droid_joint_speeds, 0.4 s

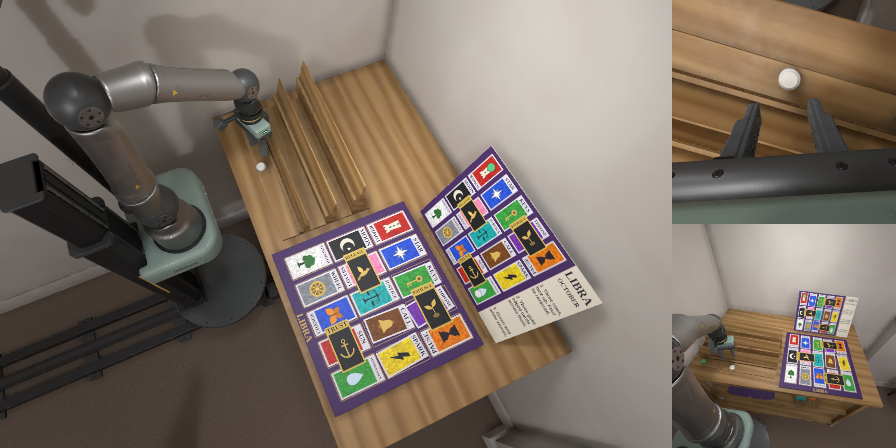R joints -8 -1 9 127 -5 59 2, 352 81 915, -7 -11 -99, -32 95 -8, 44. Torso joints 391. Camera 301 -595 1860, 16 35 -92, 91 -41 0

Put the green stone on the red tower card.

[-0.30, 0.19, 0.27, -0.17, 0.10, -0.16, 1.03, 0.60, 0.000]
